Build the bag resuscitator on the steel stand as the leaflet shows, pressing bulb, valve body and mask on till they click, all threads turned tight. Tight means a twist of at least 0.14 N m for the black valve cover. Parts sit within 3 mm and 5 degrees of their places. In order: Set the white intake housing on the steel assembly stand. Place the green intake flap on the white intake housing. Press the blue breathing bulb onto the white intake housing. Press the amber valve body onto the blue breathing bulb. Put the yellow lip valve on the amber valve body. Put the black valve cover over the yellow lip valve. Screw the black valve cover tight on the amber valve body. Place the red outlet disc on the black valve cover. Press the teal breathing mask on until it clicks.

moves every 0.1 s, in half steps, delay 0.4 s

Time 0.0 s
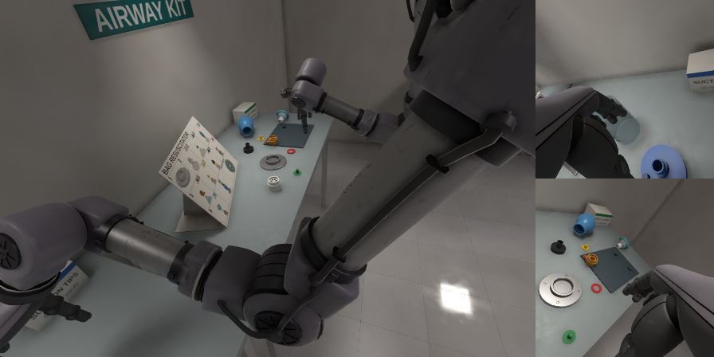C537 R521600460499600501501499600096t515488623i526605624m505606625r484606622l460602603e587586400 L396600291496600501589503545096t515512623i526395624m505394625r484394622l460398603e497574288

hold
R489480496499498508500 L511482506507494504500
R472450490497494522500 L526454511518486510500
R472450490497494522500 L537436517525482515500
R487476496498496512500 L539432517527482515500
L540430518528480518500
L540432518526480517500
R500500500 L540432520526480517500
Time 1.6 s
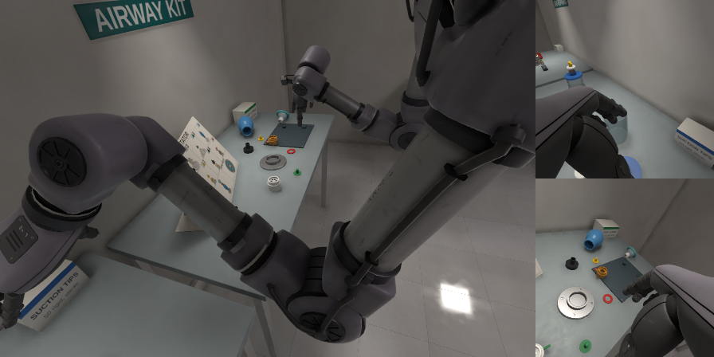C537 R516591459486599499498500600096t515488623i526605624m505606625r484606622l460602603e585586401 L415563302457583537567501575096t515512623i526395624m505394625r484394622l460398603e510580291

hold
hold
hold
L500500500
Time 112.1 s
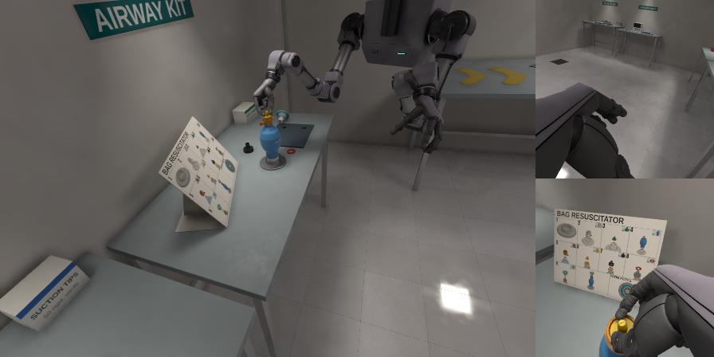C537 R487600497516583446401516496008t515531624i522562625m505543574r489540566l473538559e561607554 L597603419438574474461500592096t515512623i526395624m505394625r484394622l460398603e648629498

R495474515
R500496502
Rt500501500
hold
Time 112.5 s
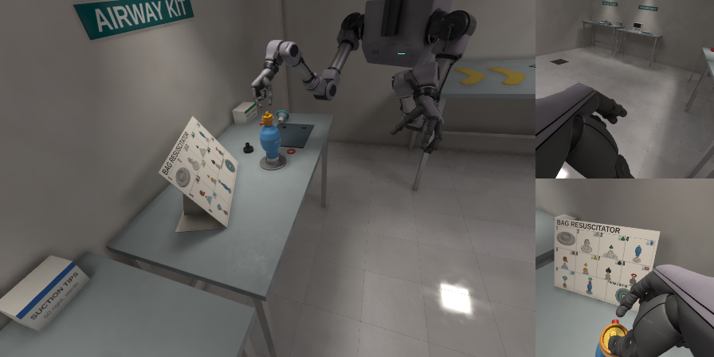C537 R485590501516583446401516496013t515527624i522565626m505543574r489540566l473538559e557603553 L597603419438574474461500592096t515512623i526395624m505394625r484394622l460398603e648629498

Rt499499500i500502501m500500501
Rt499490502i501512503m500501512
Rt499476502i502527502m500512533
Rt500465499i503533499m500541547
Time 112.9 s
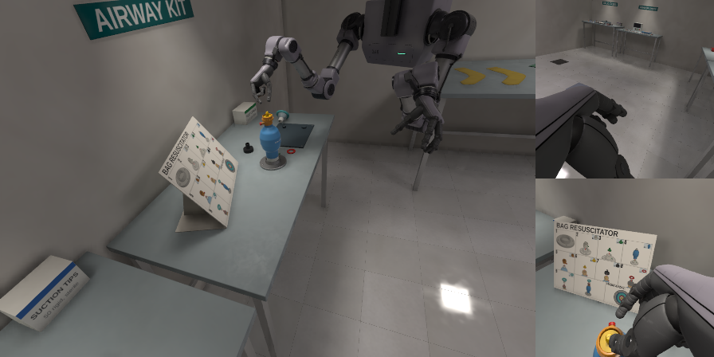C537 R485589502516583446401517496010t515529624i522564625m505543574r489540566l473538559e555602554 L597603419438574474461500592096t515512623i526395624m505394625r484394622l460398603e648629498

Rt501468497i503529496m500556538
Rm500549518
Rm500529503
hold
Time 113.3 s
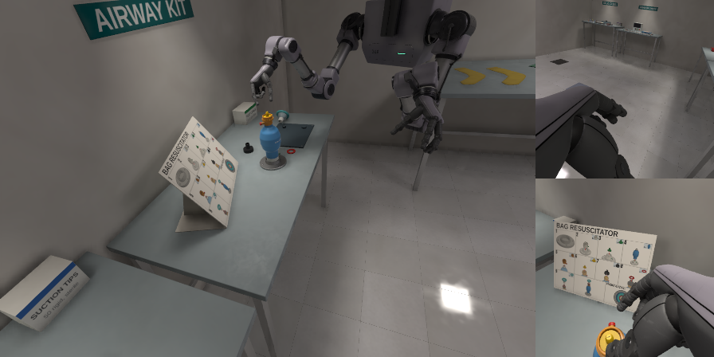C537 R485589502516583446401517496036t514514627i524583629m505547597r489540566l473538559e555602554 L597603419438574474461500592096t515512623i526395624m505394625r484394622l460398603e648629498

hold
R496504503502498500500t500503501m500501500
R479528519509488504500t500508501i500497501m500496500
R460552533516480509500t500511501i499493501m500492500
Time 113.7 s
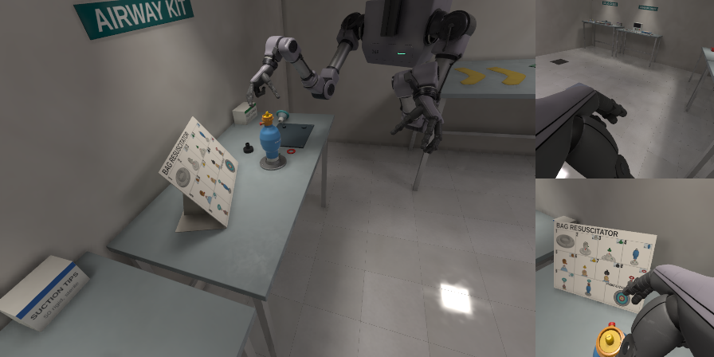C537 R485589502516583446401517496096t515488623i526605625m505604626r489540566l473538559e555602554 L597603419438574474461500592096t515512623i526395624m505394625r484394622l460398603e648629498

R452564543518474511500i499490501m500489500
R450568543520472510500t500505500i499489500m500489500
R453570540520474510500t500504500i500497500m500495500
R457570537519476512500i500497500m500496500
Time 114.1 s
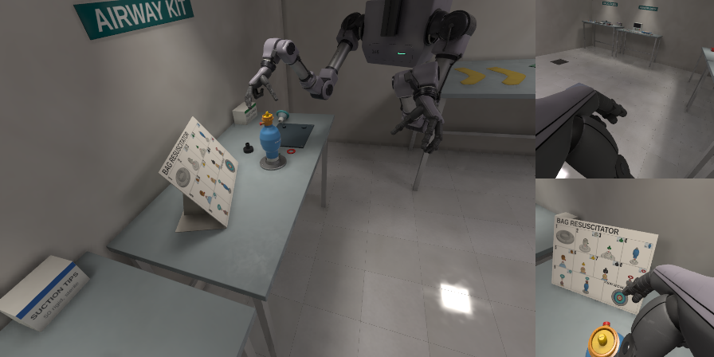C537 R483593504517586451402515491096t515493624i526604625m505604625r489540566l473538559e553602556 L597603419438574474461500592096t515512623i526395624m505394625r484394622l460398603e648629498

R459576537519474514500t500511501i500497501m500496500r500500499l500500499
R462576534517474515500t499501500i500500499m500499500r500500501l500499500
R464580532517474515500t499501500i500501500m500499500r500500501l500500501
R465582530516474517500t500496500i500500499m500501500r500500501l500500501
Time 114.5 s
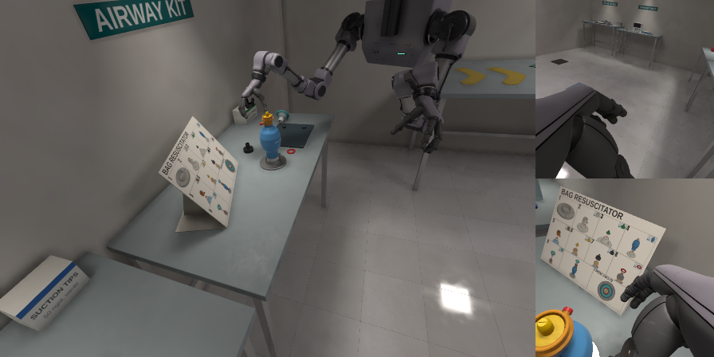C537 R472607514519593468404510474078t516501624i525594626m505593625r489540566l473538559e547605566 L597603419438574474461500592096t515512623i526395624m505394625r484394622l460398603e648629498

R467584529516474517500
R467582529516474517500t500498500
R467584529516474517500
R471576528515476515500
